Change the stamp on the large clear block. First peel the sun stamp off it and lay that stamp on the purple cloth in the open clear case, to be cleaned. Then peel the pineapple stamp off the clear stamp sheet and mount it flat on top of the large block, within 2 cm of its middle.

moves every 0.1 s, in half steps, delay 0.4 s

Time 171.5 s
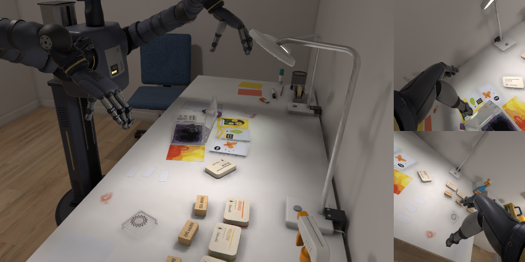C526 R444584433500600500597500475096t515488623i521606624m504606625r487607622l472604602e344534458 L527557517500600500403500525096t515512623i521394624m504394625r487393622l472396602e487535598

hold
Rm500498500
Ri498500500m500481499r500489501l500498501
Ri496500500m500456485r500458494l502476507
Ri495500500m502444462r502436467l506446496
Rm502458456r503448447l507438468
Ri498500500m502482468r502476456l504462454
Rm501496486l502488462
Rm500499494l500500484
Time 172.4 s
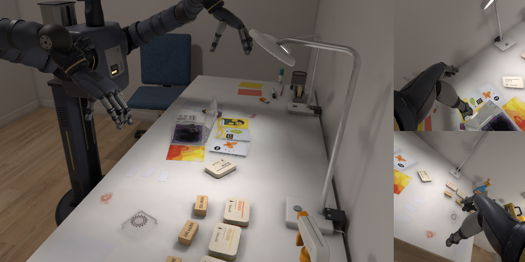C526 R444584433500600500597500475086t515488623i518605624m504573618r487578620l473590608e344534458 L528557517500600500403500525096t515512623i521394624m504394625r487393622l472396602e487535598

Rt500501500i500499500m500500496r500501495l501500494
R496520493500498500500t500509501i500491501m500500497
R491550481500494500500t500513501i500488501
R487578470500486500500t500514499i499485495r500500499
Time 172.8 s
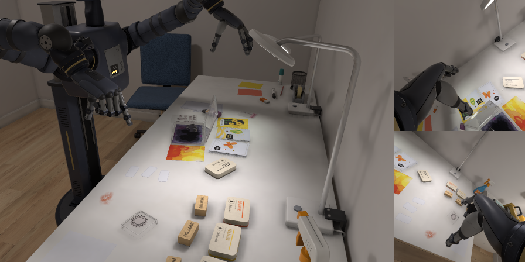C526 R444584433500600500597500475072t515488623i516605624m506544578r490540571l478539563e344534458 L528557517500600500403500525096t515512623i521394624m504394625r487393622l472396602e487535598

R485594464500478500500t500512494i500486490
R484602461500476500500t500512487i500491491
R486602460500474500500t500505493i500496492
R502596458500474500500t500503494i500497494
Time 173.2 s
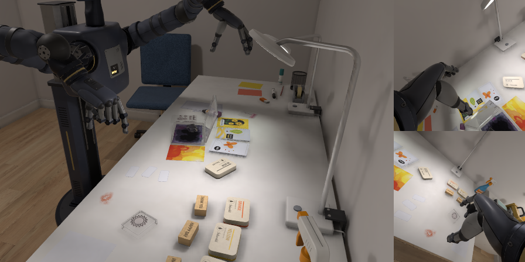C526 R443591431500600500598500479056t515498624i516595625m506544575r490540566l479539559e343536457 L528557517500600500403500525096t515512623i521394624m504394625r487393622l472396602e487535598

R528588452498474500500t500502497i500498498
R558570449498474500500t500507496i500495499m500500498r500500498l500501499
R581550452498476500500t500502500i500498500m500500499r500500499l500501500
R589542458498476500500t500504500i501495498m500500498r500500498l500500499
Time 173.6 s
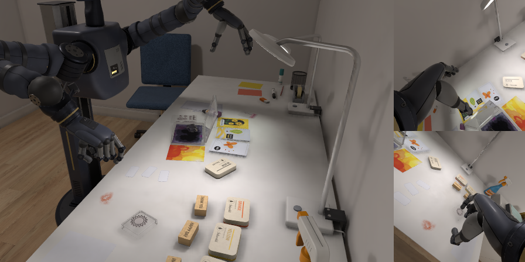C526 R440613422500600501600500497037t515511614i515582614m506544575r490540566l479539559e344547451 L527557517500600500403500525096t515512623i521394624m504394625r487393622l472396602e487535598

R586548463498476500500t500498498i500503499m500500501r500500501l500500501
R563552472500482498500t500501499i500500499m500499500r500500501
R531558484500492498500t500498498i499504500m500500501
R509544494498498500500
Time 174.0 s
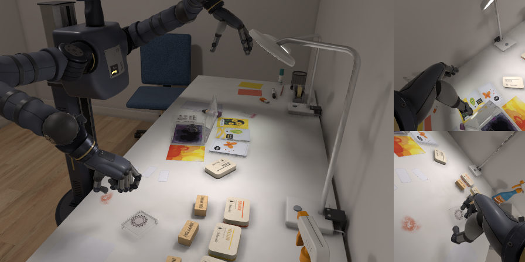C526 R454627412500600500599500516031t515515612i515578612m506544573r490540565l479540559e359561440 L528557516500600500403500525096t515512623i521394624m504394625r487393622l472396602e487535598

R500520500
R500504500
R500500500
hold
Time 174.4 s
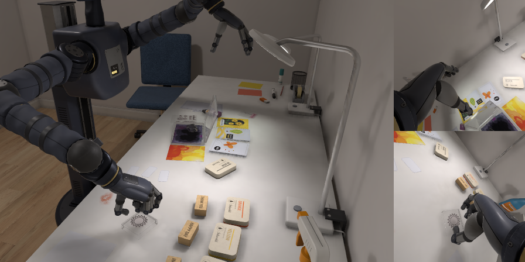C526 R465639407500600501596500527031t515515610i515579611m506543574r490540566l478539559e376572435 L528557516500600500403500525096t515512623i521394624m504394625r487393622l472396602e487535598

hold
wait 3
R500504498
R500508498
R500512498
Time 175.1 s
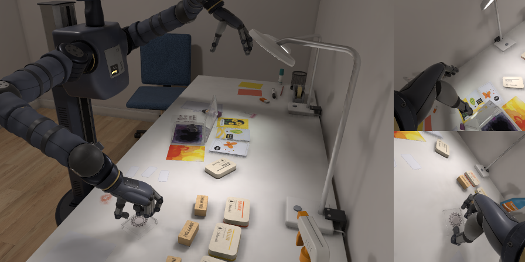C526 R465641407500600500596500527033t515514610i515580611m506544574r490540566l478539559e377573435 L528557517500600500403500525096t515512623i521394624m504394625r487393622l472396602e487535598

R499512496
R499510496
R498510499
R498510500500500498500
R500508500
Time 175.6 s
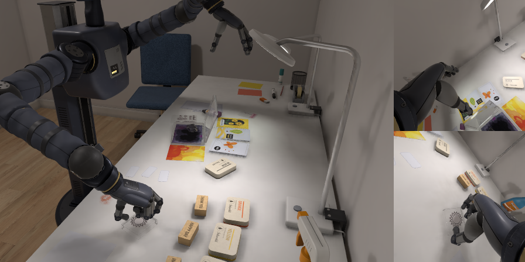C526 R465642406500600500596500527033t515514610i515580611m506544574r490540566l478539559e377573435 L528557517500600500403500525096t515512623i521394624m504394625r487393622l472396602e487535598

R500506500
R500506500
R500510500
R500512500t500499500 L500500500
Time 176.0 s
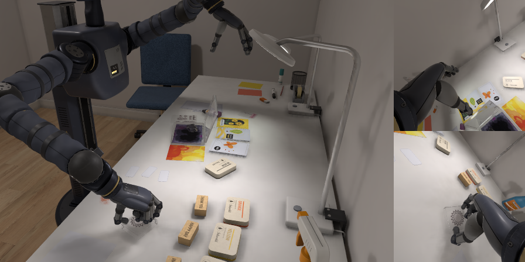C526 R465644405500600500596500527033t515514610i515580611m506544574r490540566l478539559e378574435 L528557517500600500403500525096t515512623i521394624m504394625r487393622l472396602e487535598

R500500500
hold
hold
hold
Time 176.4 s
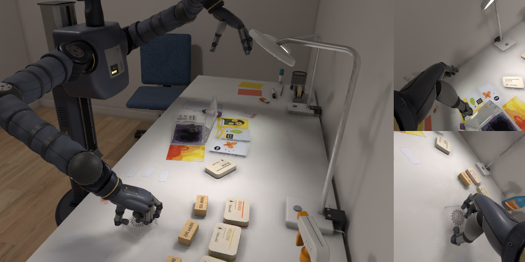C526 R465645405501600500596499527033t515514609i515580610m506544574r490540566l478539559e378574435 L527557517500600500403500525096t515512623i521394624m504394625r487393622l472396602e487535598

hold
hold
R500502500
R500504500t500501500
hold
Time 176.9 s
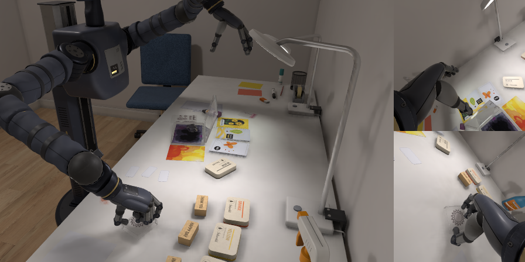C526 R465645405501600500596499527034t515513609i515581610m506544574r490540566l478539559e378574435 L527557517500600500403500525096t515512623i521394624m504394625r487393622l472396602e487535598

Ri500499500
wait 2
R500506502t501505497i501495497
hold
R500506500i501496498
R500504500t501505500i501495500
R498504500t499500500
Rt500499500i500498500
R500506500t500502499r500500499
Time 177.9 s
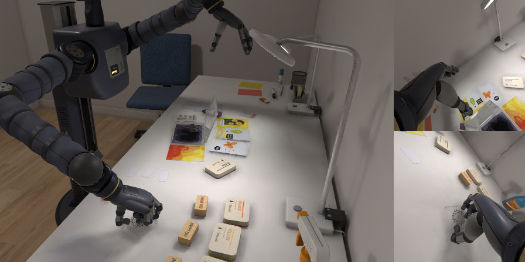C526 R465646405501600500596499527027t516518607i516576607m506544574r490540566l478539559e378574435 L527557517500600500403500525096t515512623i521394624m504394625r487393622l472396602e487535598

Rt500505499i500497499m500500497r500500497l501500497
hold
Rm500500497r500500497
Rm500500497r500500497l500500498
Rm500500497l500500498
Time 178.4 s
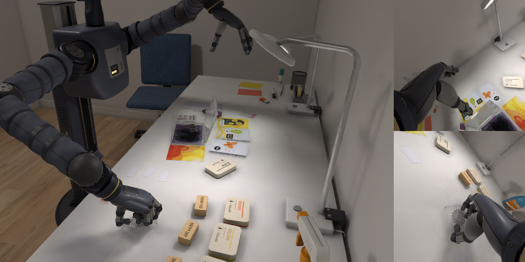C526 R465646405501600500596499527026t516518606i516574607m506544574r490540566l478539559e378574435 L527557517500600500403500525096t515512623i521394624m504394625r487393622l472396602e487535598

Rm500500497r500500497l500500498
Rm500500497r500500497l501501498
hold
R500504500501500498500m500500497r500501498l500501498
R498504500503500489500
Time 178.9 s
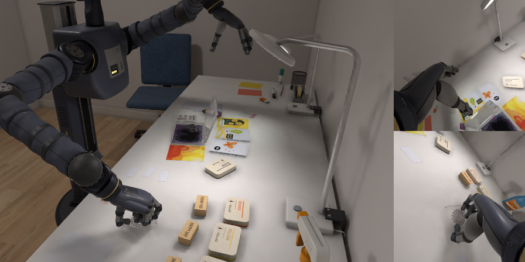C526 R465646405501600500596499527025t516519606i516575607m506544569r490540561l479540555e378574435 L527557517500600500403500525096t515512623i521394624m504394625r487393622l472396602e487535598

R498502500506500482500
R498502500506500480500t500503500m500501499r500501499
R498502499506500480500
R498502500506498480500
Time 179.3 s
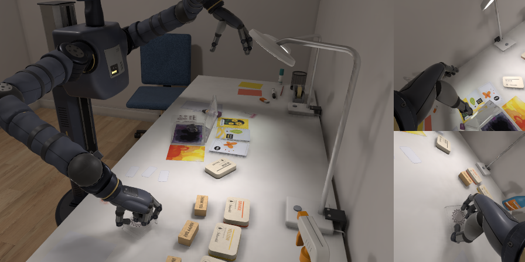C526 R465646405502600500596498527025t516519606i516575607m506544566r490540559l479541553e378574435 L527557517500600500403500525096t515512623i521394624m504394625r487393622l472396602e487535598

R498498500504500485500
R500494500
R500486500501500498500
R500476500
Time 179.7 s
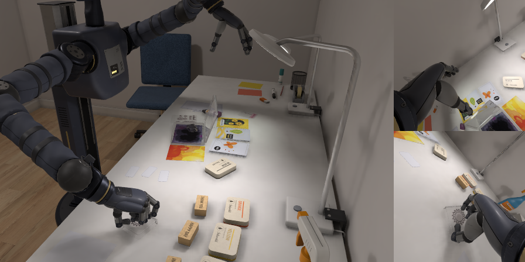C526 R465645405515599504595484527025t516520606i516575608m506545564r490541558l478541552e375573435 L527557517500600500403500525096t515512623i521394624m504394625r487393622l472396602e487535598

R500472500
R500474500
R500482500
R500490500
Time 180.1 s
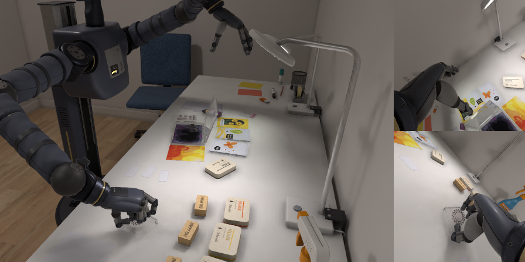C526 R465644405521598506594478526025t516519606i516575608m506545564r490542557l478541552e374572435 L528557517500600500403500525096t515512623i521394624m504394625r487393622l472396602e487535598

hold
hold
hold
R521484518
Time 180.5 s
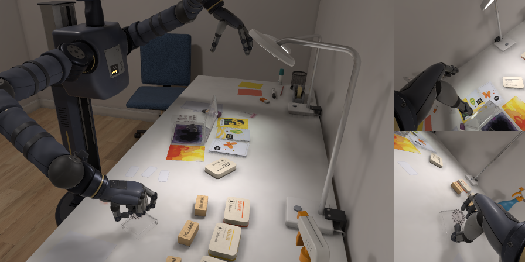C526 R465638405522597506594478526025t516519607i516575608m506545564r490542557l478541552e373570436 L527557517500600500403500525096t515512623i521394624m504394625r487393622l472396602e487535598

R544468537500502500500
R563470555500508502500
R576484568501510504500
R583492573499512506500
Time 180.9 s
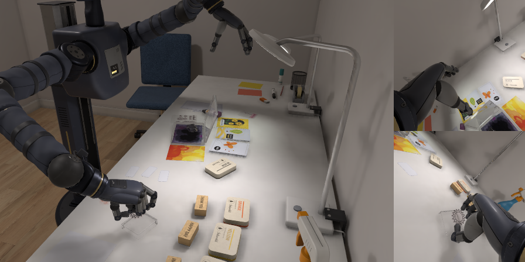C526 R465638406522597506594478526025t516519607i516575608m506545564r490542557l478541552e372570436 L527557517500600500403500525096t515512623i521394624m504394625r487393622l472396602e487535598

R584496574499514506500
R574496583499514504500
R557498593499514504500
R541498601499514506500
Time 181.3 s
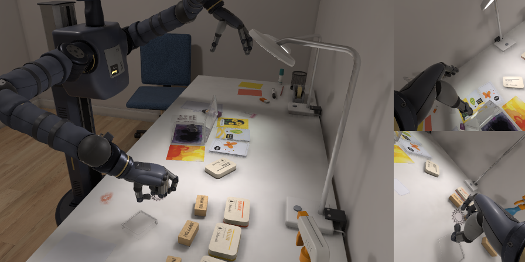C526 R480633418520598505596480521025t516519607i516575608m506545564r490542557l478541552e375572435 L527557517500600500403500525096t515512623i521394624m504394625r487393622l472396602e487535598

R526500607501514506500
R512500608501514506500 L500500500
R502500611499516506500t501503499i500495498r499501500e525510500
R498500612499516504500e535510502
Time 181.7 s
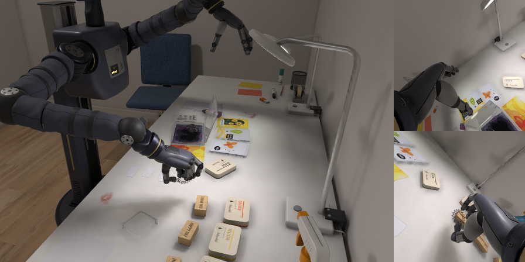C526 R494632437516599503598484512025t516519607i516575608m506545564r490542557l478541552e384577434 L528557517500600500403500525096t515512623i521394624m504394625r487393622l472396602e487535598

R498500610501514504500
R498502610501514506500
R496502610502514508500
R496502610499514506500
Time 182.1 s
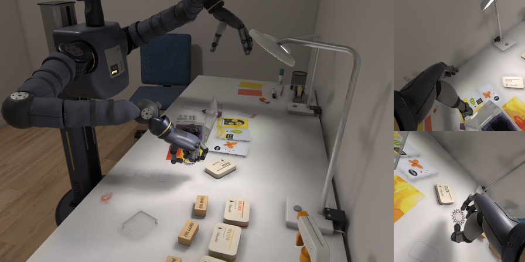C526 R496632461512599501599488501025t516519607i516574608m506545564r490542557l478541552e390580435 L527557517500600500403500525096t515512623i521394624m504394625r487393622l472396602e487535598

R496500610499514506500
R496500612499514506500
R496502612499512506500
R496506610499512506500e605534561
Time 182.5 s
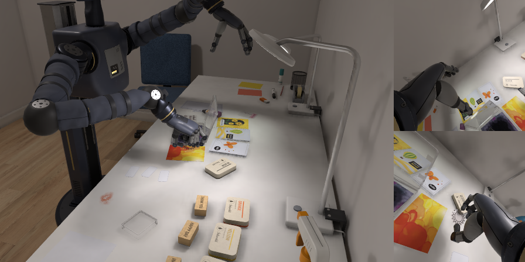C526 R495633485508600501599493491025t517519607i516574607m506545564r489542558l478541552e401585436 L528557517500600500403500525096t515512623i521394624m504394625r487393622l472396602e487535598

R495512606501512506500e597534569
R496534594501510506500e576540568
R497558575499508504500e552544562
R498564542e519538537
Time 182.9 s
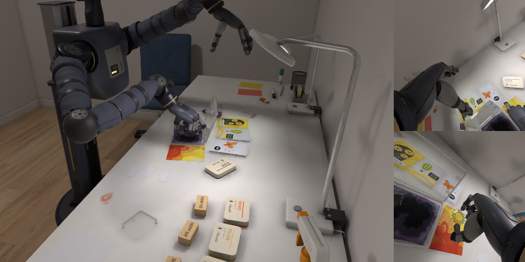C526 R494633509503600500598497481025t517519607i516574607m506545564r489542558l478541552e421595444 L528557517500600500403500525096t515512623i521394624m504394625r487393622l472396602e487535598

R497556515e495528514
R499538502e490516502
R500520500
R500508500
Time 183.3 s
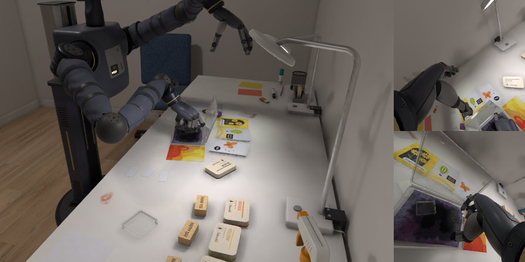C526 R493642528500600500597500474025t517519607i516574607m506545564r489542558l478541552e438603459 L528557517500600500403500525096t515512623i521394624m504394625r487393622l472396602e487535598

hold
hold
hold
Rt500502500i501498500
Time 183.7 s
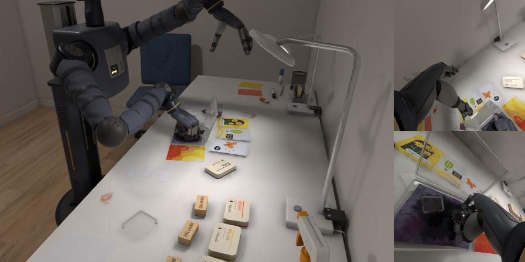C526 R493649529500600500597500474025t517519607i516574607m506545564r489542558l478541552e437608460 L527557517500600500403500525096t515512623i521394624m504394625r487393622l472396602e487535598

Rt500500501i500499500
Rt499498500i500502500
Rt498497501i499503500
Rt499497501i499504500
Rt501498500
Rt501499500m500500501r500500501l500500501
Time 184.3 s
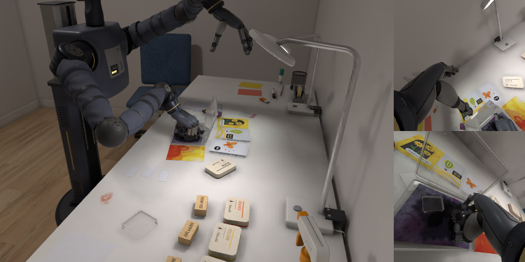C526 R493649528500600500597500474025t517519607i517574607m506545564r489542558l478541552e437608460 L528557517500600500403500525096t515512623i521394624m504394625r487393622l472396602e487535598

Rm500499505r500498503l500499504
Rt500499500m500499507r501498504l500499503
R500498500m500499507r500500502l500500503
R500496500m500500505r500500502l500500503
